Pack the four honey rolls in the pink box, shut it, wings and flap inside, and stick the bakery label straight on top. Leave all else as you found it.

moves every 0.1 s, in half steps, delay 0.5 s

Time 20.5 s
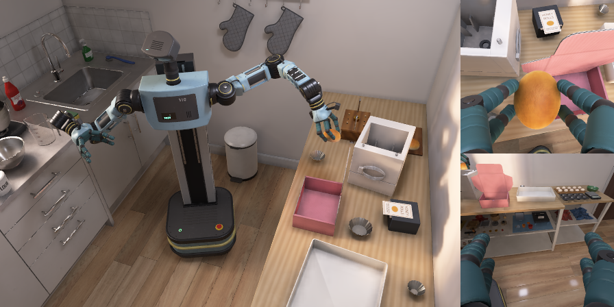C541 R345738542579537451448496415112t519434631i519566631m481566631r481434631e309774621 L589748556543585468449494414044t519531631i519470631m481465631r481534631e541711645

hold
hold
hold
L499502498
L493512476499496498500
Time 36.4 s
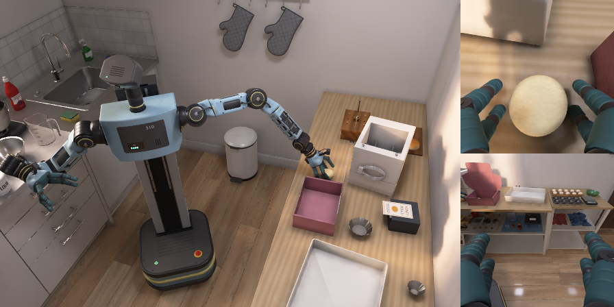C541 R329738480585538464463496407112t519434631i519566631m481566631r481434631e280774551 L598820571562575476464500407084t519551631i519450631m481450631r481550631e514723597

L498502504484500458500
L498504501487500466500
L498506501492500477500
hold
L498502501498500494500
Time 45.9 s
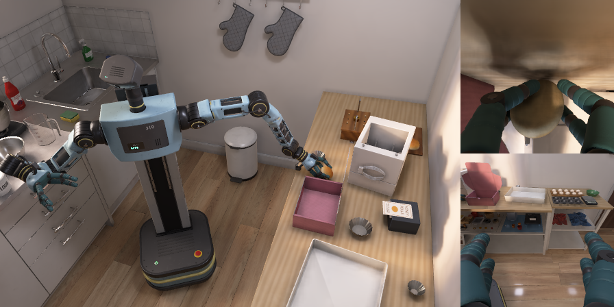C541 R329738480585538464463496407112t519434631i519566631m481566631r481434631e280774551 L597821571577556470536500593021t519533631i519495630m481464631r481534631e516723586

Lm500500499
Li500495500m500502500
L491492504
L477476508
L464462514
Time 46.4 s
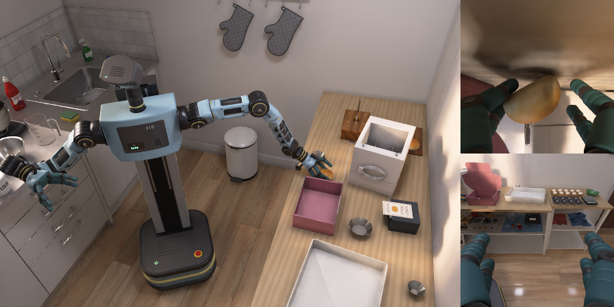C541 R329738480585538464463496407112t519434631i519566631m481566631r481434631e280774551 L597821571577556470536500593085t519553631i519452631m481445631r481553631e516723586

L454450518
L451446520
L449442521
L454436521501500502500
L461428517503500508500
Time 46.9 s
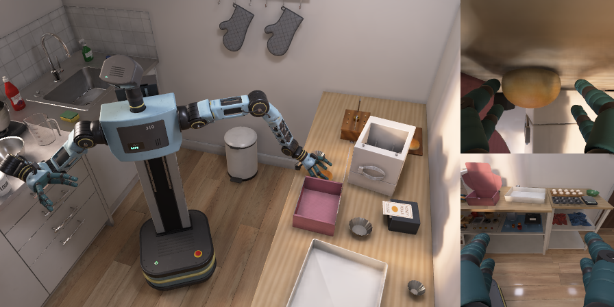C541 R329738480585538464463496407112t519434631i519566631m481566631r481434631e280774551 L594818572577556470536500593090t519553631i519447631m481447631r481553631e516720584

L473422510503502512500
L484424505505500516500
L493438504504500514500
L498460504504500509500
hold
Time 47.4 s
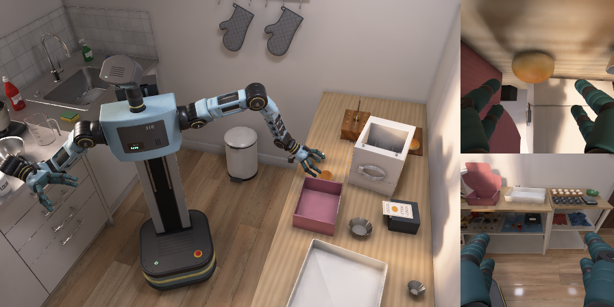C541 R329738480585538464463496407112t519434631i519566631m481566631r481434631e280774551 L586808576577557471536500593090t519553631i519447631m481447631r481553631e513706579

hold
hold
hold
hold
L500498500498496501500
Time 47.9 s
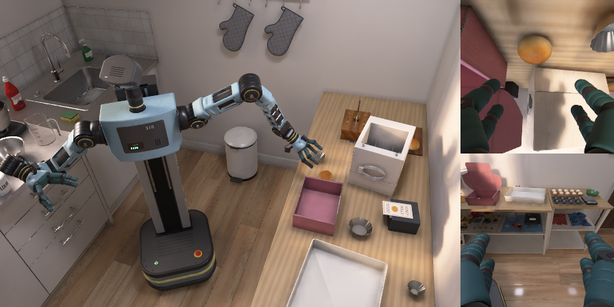C541 R329738480585538464463496407112t519434631i519566631m481566631r481434631e280774551 L583796577572564472536500593090t519553631i519447631m481447631r481553631e508695575

L506494501491488504500
L513488501478476510500
L522482505462462515500
L529476507447446521500e492486553
L532472512433432525500e490488569
L533470517422418530500e488490583
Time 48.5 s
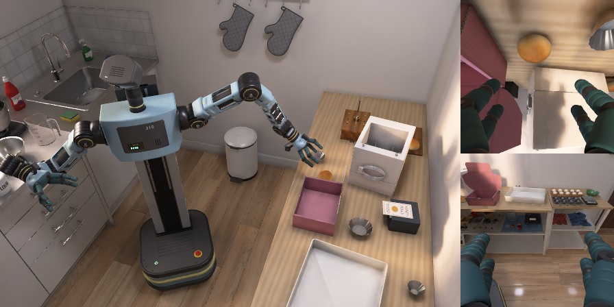C541 R329738480585538464463496407112t519434631i519566631m481566631r481434631e280774551 L584795577572564473533503594090t519553631i519447631m481447631r481553631e507695575

L532474522412406537500e485498589
L529478526401396542500e485508596
L524486532394388546500e484520599
L515496533392382550500
L508506533393380552500
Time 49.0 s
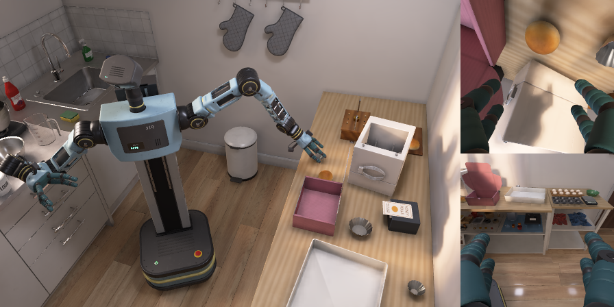C541 R329738480585538464463496407112t519434631i519566631m481566631r481434631e280774551 L589791578572565476497538592090t519553631i519447631m481447631r481553631e506693586

L499514527397382554500e485552589
L492522520402386555500e486560581
L486528514409392555500e488566573
L482532509420400553500e491564556
L479530502432412550500e494558542
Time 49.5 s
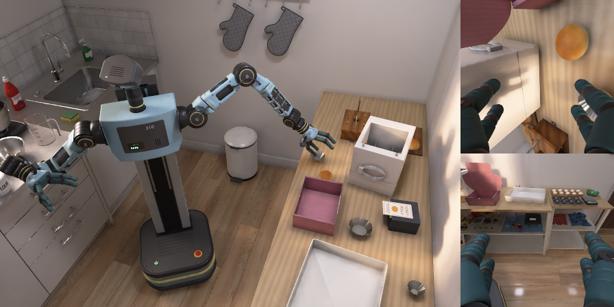C541 R329738480586537464463496407112t519434631i519566631m481566631r481434631e280774551 L593789584567572481431569520090t519553631i519447631m481447631r481553631e503696605

L481528496445428544500e495552532
L483522492458444535500e497544524
L487516494472462523500e498532516
L491508497486478514500
L494502499
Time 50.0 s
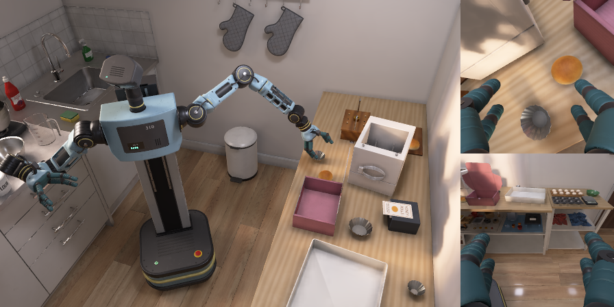C541 R329738480585538464463496407112t519434631i519566631m481566631r481434631e280774551 L591795587553582477430526433090t519553631i519447631m481447631r481553631e500708618

hold
hold
hold
L497514478500496500500t500495500i500504500m500505500r500495500
L495532456500492500500
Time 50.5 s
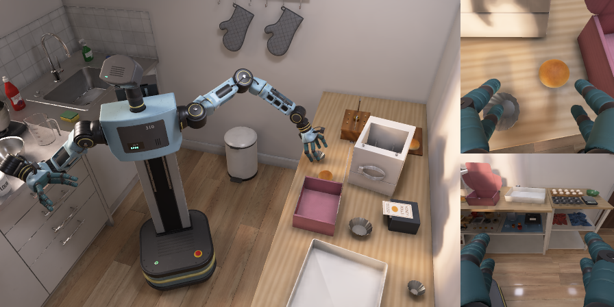C541 R329738480585538464463496407112t519434631i519566631m481566631r481434631e280774551 L588798586545585474449500414090t519553631i519447631m481447631r481553631e500714622

L497552437500490500500i500504500
L502566431500490500500t500497500i500506500m500506500r500494500
L515576440500492500500t500499500i500500499m500501500r500499500
L525578455t500496500i500505500m500506500r500494500
L531572470i500503500m500503500r500497500
L530560480t500496500i500506500m500506500r500494500
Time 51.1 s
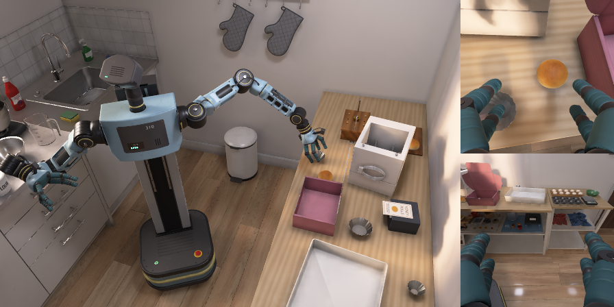C541 R329738481585537464463496407112t519434631i519566631m481566631r481434631e280774551 L588802581546586475452500412082t519549631i519450631m481451631r481549631e503714617

L527550487t500499500i500501500m500501500r500499500
L522540490
L514526493i500499500m500498500
hold
Lm500499500
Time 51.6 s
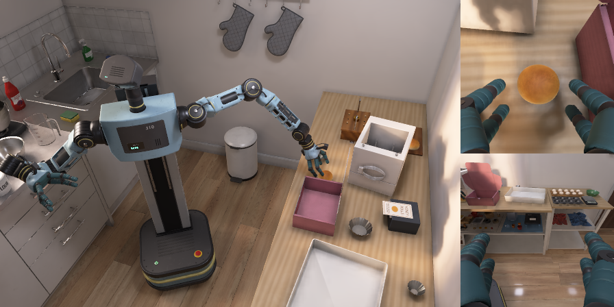C541 R329738480585538464463496407112t519434631i519566631m481566631r481434631e280774551 L592817572546586477455500411072t519544631i519456631m481456631r481544631e511723606

Lt500495500i500505500m500505500r500495500
Lm500505500
Lt500495500i500505500m500505500
Lt500495500i500505500m500505500r500495500
Lt500495500i500505500m500499500r500501500
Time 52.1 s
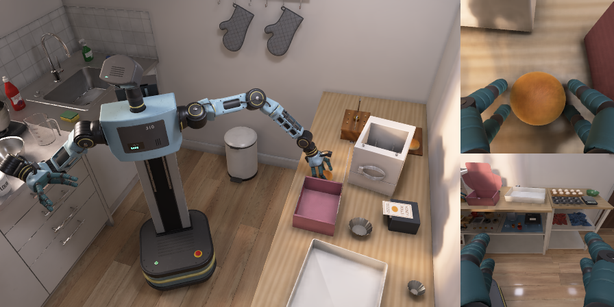C541 R329738480585538464463496407112t519434631i519566631m481566631r481434631e280774551 L596822570546586477455500411072t519544631i519456631m481456631r481543631e513728602

Lt500495500i500505500m500499500r500501500
Lt500495500i500505500
Lt500495500i500505500
Lt499500500i500505500
Lt500497500m500505500r500495500
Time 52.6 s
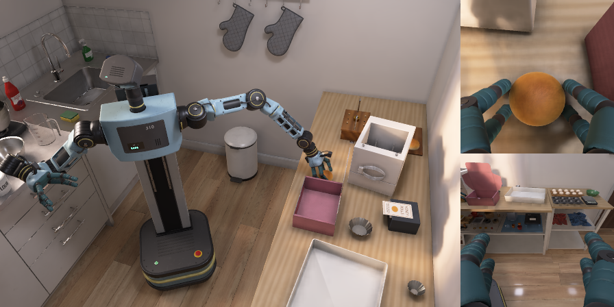C541 R329738480585538464463496407112t519434631i519566631m481566631r481434631e280774551 L596822570546586477455500411059t519537631i519462631m481460631r481540631e513728602

Lt500494499i500510499m500511500r500490500
Lm500510499r500490499
hold
hold
hold
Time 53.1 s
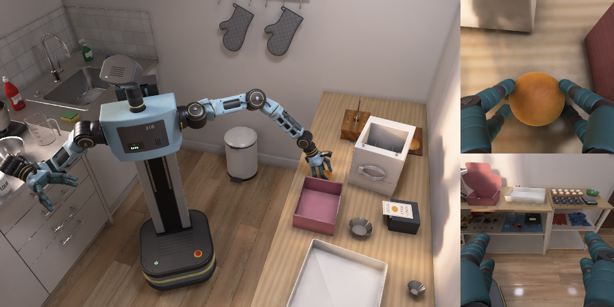C541 R329738480585538464463496407112t519434631i519566631m481566631r481434631e280774551 L596822570546586477455500411050t519533631i519466631m481460631r481540631e513728602

L498472501
L498444501
L498416501
L495398496
L487386480499498498500i500506499
L477382458r500494500
L467394428498496497500
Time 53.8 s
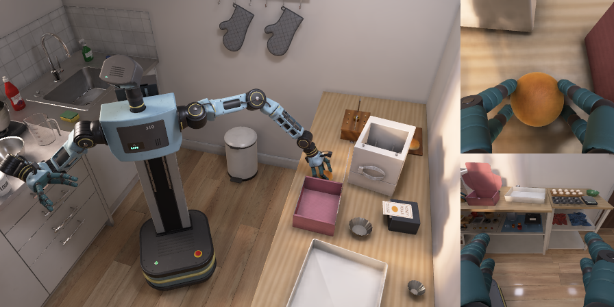C541 R329738480585538464463496407112t519434631i519566631m481566631r481434631e280774551 L596821570546586477455500411046t519531631i519469631m481462631r481538631e512726603

L459414402
L455440381501496497500m500506500e501466476
L456462371
L456482364499496498500
L456496364
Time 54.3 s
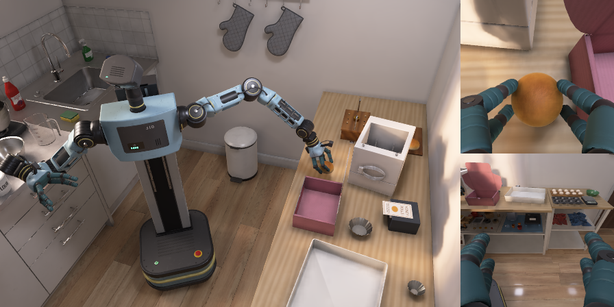C541 R329738480585538464463496407112t519434631i519566631m481566631r481434631e280774551 L593799565547585478457500410045t519531631i519469631m481463631r481537631e508714608

L454506362497496499500
L456512364497496499500i500505499
L456520368497494499500
L459528376497492499500
L469538398
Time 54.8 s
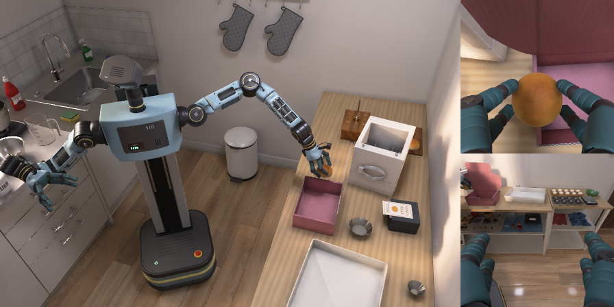C541 R329738480585538464463496407112t519434631i519566631m481566631r481434631e280774551 L585791543549585479459501409044t519530631i519470631m481463631r481537631e510711602

L481540424497494499500
L489532457
L494518480
hold
L497500499
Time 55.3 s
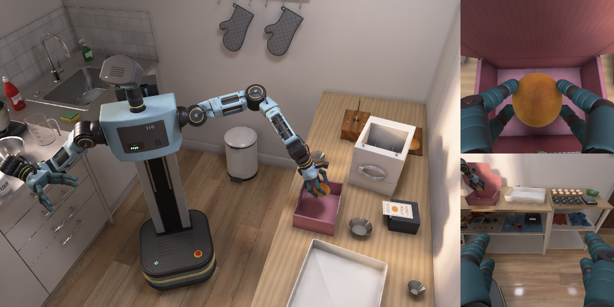C541 R329738480585538464463496407112t519434631i519566631m481566631r481434631e280774551 L577794517549585480462501407043t519530631i519470631m481464631r481536631e516726590

hold
hold
L508522497
L518546495
L528570491
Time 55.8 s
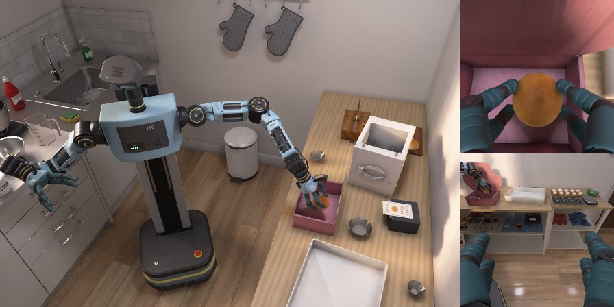C541 R329738480585538464463496407112t519434631i519566631m481566631r481434631e280774551 L576800509550585481464500407043t519530631i519471631m481464631r481536631e516731586

L531580489
L528580491
L524572493
L517558496
L511544498t500498500i500503500m500504500r500496500
L504526499t500499500i500501500m500501500r500499500
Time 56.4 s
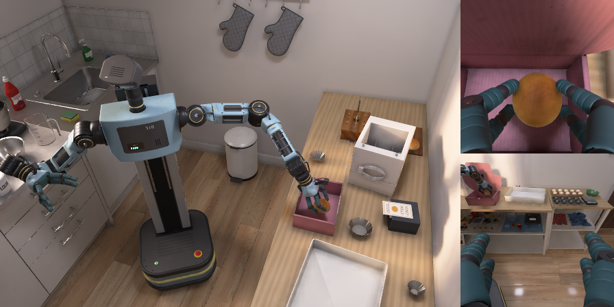C541 R329738480585538464463496407112t519434631i519566631m481566631r481434631e280774551 L579807508550585481464500407043t519530631i519471631m481464631r481536631e516738581

Lt500501500i500499500m500499500r500501500
Lt500503500i500497500m500497500r500503500
L498500501t500506500i500495500m500495500r500505500
Lt500511500i500489500m500491500r500509500
Lm500493500r500507500
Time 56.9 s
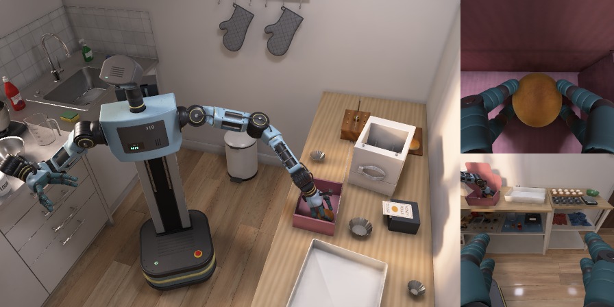C541 R329738480585538464463496407112t519434631i519566631m481566631r481434631e280774551 L583820506550585481464500407043t519530631i519470631m481464631r481536631e514746575

Lm500499500r500501500
hold
hold
hold
hold
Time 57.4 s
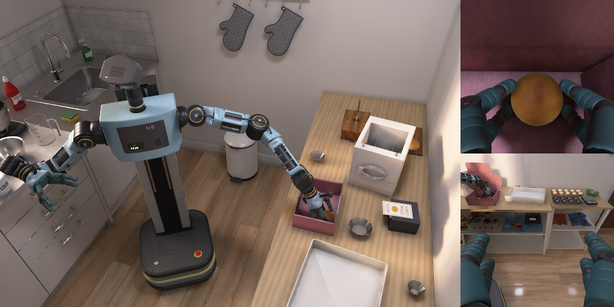C541 R329738480585538464463496407112t519434631i519566631m481566631r481434631e280774551 L583821506550584481464500407062t519540631i519462631m481456631r481544631e514747575

L495478503
L487454506
L476424511
L467402515t500506500i500494500m500495500r500505500
L459386518i500493500r500506500
L455376523501502502500m500495500r500505500
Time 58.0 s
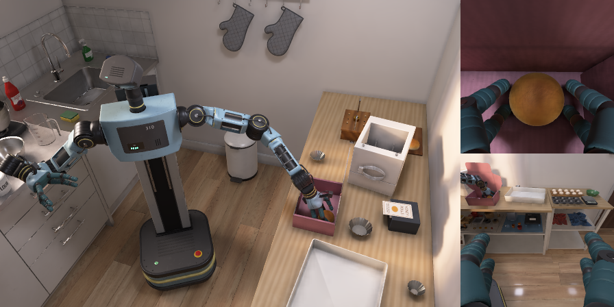C541 R329738480585538464463496407112t519434631i519566631m481566631r481434631e280774551 L583820506550584481464500407067t519542631i519459631m481457631r481542631e514746575

L461372528501504502500
L467370534500508500500
L477368542500510500500e485416560
L483368547499512498500e478422565
L489368553499514498500e473428564
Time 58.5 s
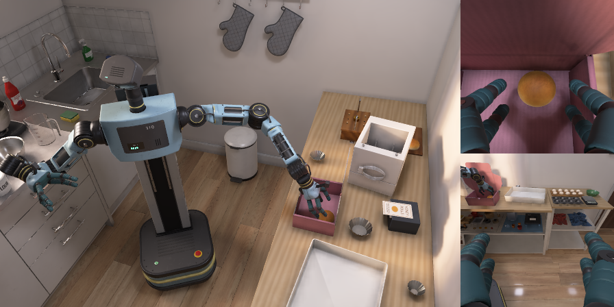C541 R329738480585538464463496407112t519434631i519566631m481566631r481434631e280774551 L576800509550584480464500407078t519548631i519453631m481453631r481547631e516733584

L491372559500514500500
L491376563500512500500
L490382564500510500500
L488400561500504500500
L485422553499500503500
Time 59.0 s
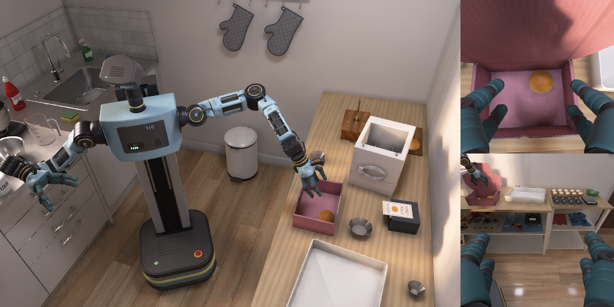C541 R329738480585538464463496407112t519434631i519566631m481566631r481434631e280774551 L572777516550584477458500409079t519548631i519452631m481452631r481548631e513717597

L487452538
hold
hold
hold
hold
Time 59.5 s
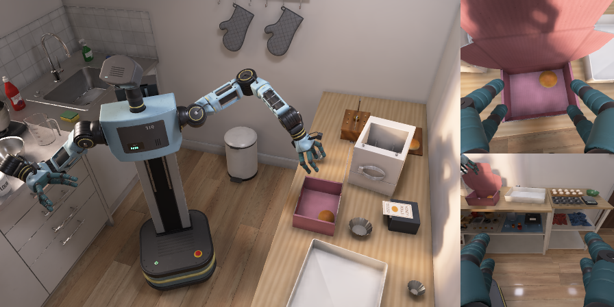C541 R329738480585538464463496407112t519434631i519566631m481566631r481434631e280774551 L570754528549583474453500412079t519548631i519452631m481452631r481548631e506706608

B500502500
B498507501
B496514503
B494522505
B493530507
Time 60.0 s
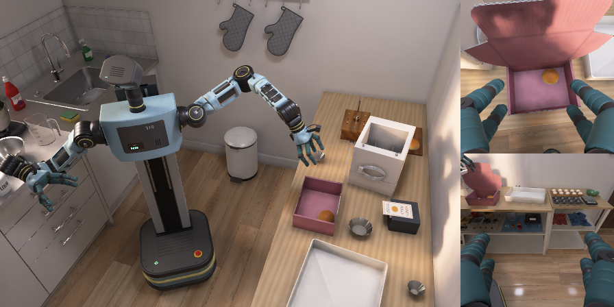C541 R329738480585538464463496407112t519434631i519566631m481566631r481434631e280774551 L569753530548584474453500412079t519548631i519452631m481452631r481548631e504705610

B491538508
B489544510
B488550511
B486555512
B485560513
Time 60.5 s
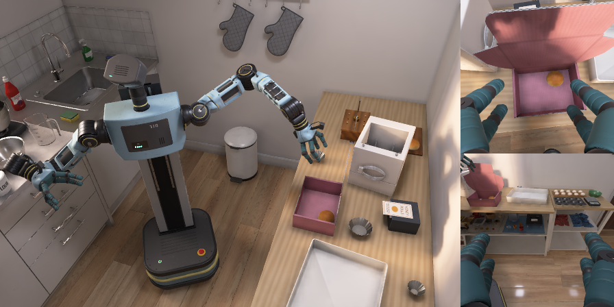C541 R340738484586537466464496407112t519434631i519566631m481566631r481434631e288774554 L579752537549584475455500411079t519548631i519452631m481452631r481548631e512705615

B484564514
B483568514
B482570515
B482571516
B482572516
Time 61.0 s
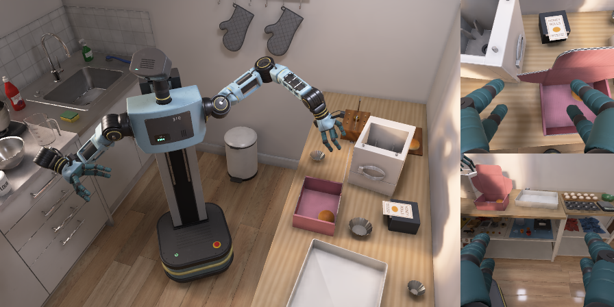C541 R366738493587537469468496405112t519434631i519566631m481566631r481434631e314774562 L603753555549584477458500409079t519548631i519452631m481452631r481548631e535705632

B482572515
B482571515
B483568515
B483565514
B484562513
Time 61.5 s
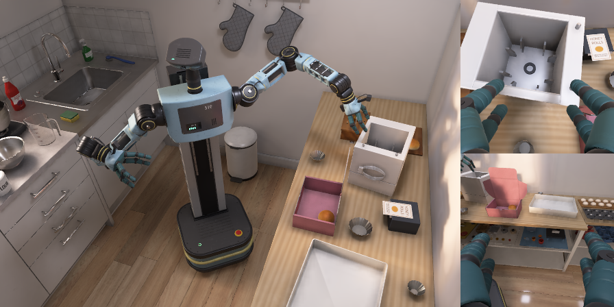C541 R405738508589538473473496404112t519434631i519566631m481566631r481434631e348774574 L638753583550584480463500407079t519548631i519452631m481452631r481548631e565705656

L496496501 B485558513
B487552512
B489546510
B490540508
B492533507
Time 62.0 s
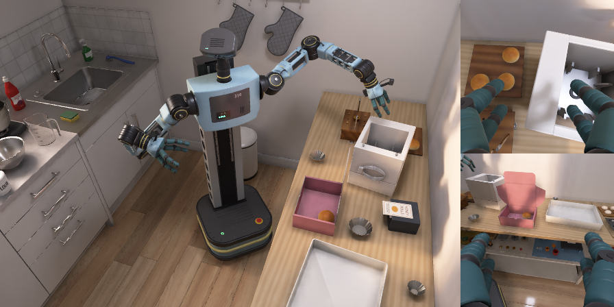C541 R441738525590538478478496403112t519434631i519566631m481566631r481434631e381774588 L670753612551584482468500405079t519548631i519452631m481452631r481548631e593705681

B494526506
B496518504
B497510502
hold
hold
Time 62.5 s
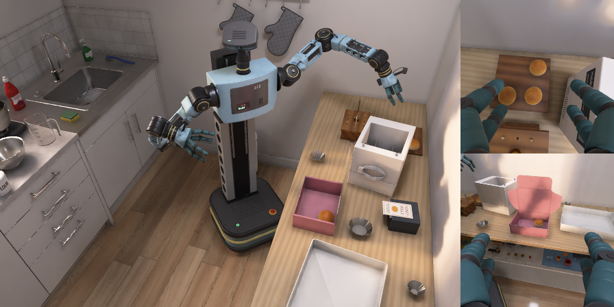C541 R466738538591538481481496402112t519434631i519566631m481566631r481434631e402774598 L692753634552584484471499404079t519548631i519452631m481452631r481548631e611705698

hold
hold
hold
hold
hold
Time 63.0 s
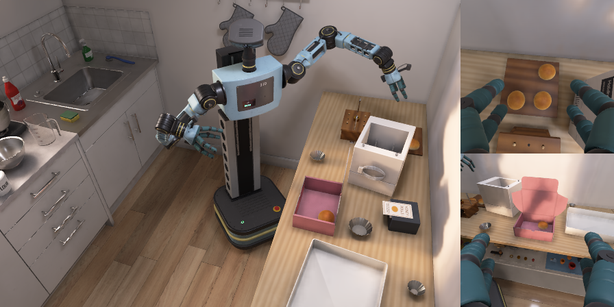C541 R469738540591537482482496402112t519434631i519566631m481566631r481434631e407774600 L694753637552584484472500404079t519548631i519452631m481452631r481548631e615705702

hold
L506522494500504500500
L516550487500510500500
L526584481500516500500
L531604475502518499500
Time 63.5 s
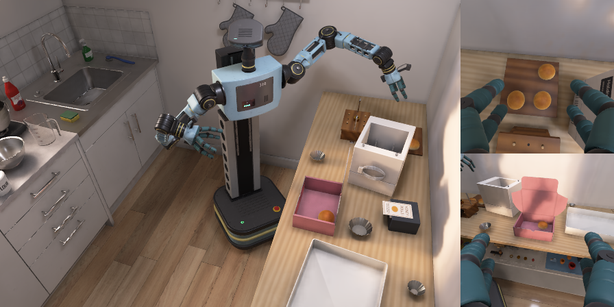C541 R469738540591538482482496402112t519434631i519566631m481566631r481434631e406774600 L694753637552584484472500404079t519548631i519452631m481452631r481548631e615705702

L532616472502518499500
L529622471502518499500
L527626472501518502500
L527626475501520502500
L528624477501520502500
L527620480501518502500
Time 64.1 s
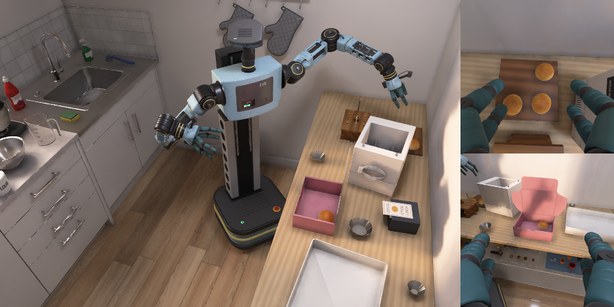C541 R469738540591538482482496402112t519434631i519566631m481566631r481434631e406774600 L699768633550584480463500407079t519548631i519452631m481452631r481548631e620710699

L528602481501514502500
L525580483
L517550489
hold
hold
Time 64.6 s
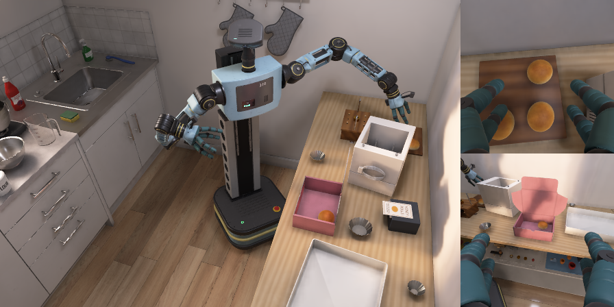C541 R469738540591538482482496402112t519434631i519566631m481566631r481434631e406774600 L705793627546585475452500412079t519548631i519452631m481452631r481548631e627721690

hold
L498498501500500500500
hold
hold
hold
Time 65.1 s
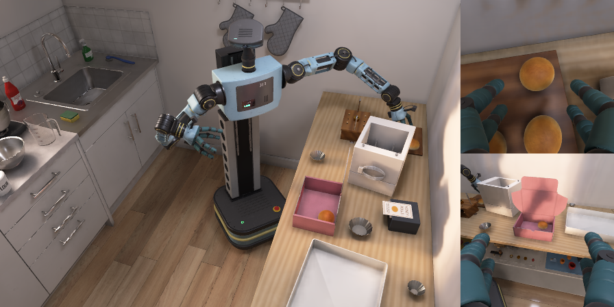C541 R469738540591538482482496402112t519434631i519566631m481566631r481434631e406774600 L708804625544586473448500414079t519548631i519452631m481452631r481548631e630728685

L513514494
L526532485
L536550478
L539560476t500496500i500504500m500504500r500496500
L533558478t500495500i500506500m500505500r500495500
L527550482t500497500i500504500m500503500r500497500
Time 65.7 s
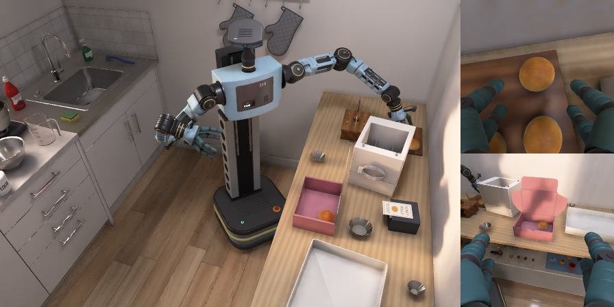C541 R469738540591538482482496402112t519434631i519566631m481566631r481434631e406774600 L708804625544586474448500414079t519548631i519452631m481452631r481548631e630728685

L520542487t500496500i500505500m500505500r500495500
L518534491t500500501i500499500m500501500r500500499
L513524494t500501500i500499500m500499500r500501500
Lm500499500r500502500
Lm500499500r500501500
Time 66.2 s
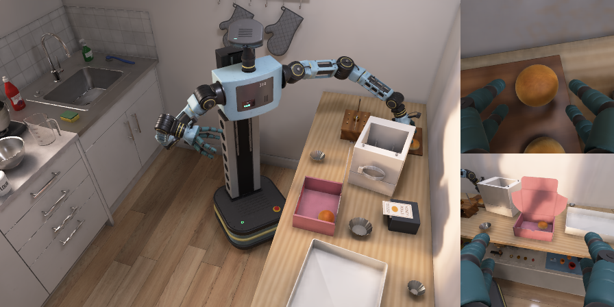C541 R469738540591538482482496402112t519434631i519566631m481566631r481434631e407774600 L715814621544586473448500414072t519544631i519456631m481455631r481544631e632739674

Lt500495500i500505500m500504500r500495500
hold
Lt500494500i500505500m500505500r500495500
Lt500495500i500505500m500505500r500495500
Lt500495500i500505500m500505500r500495500
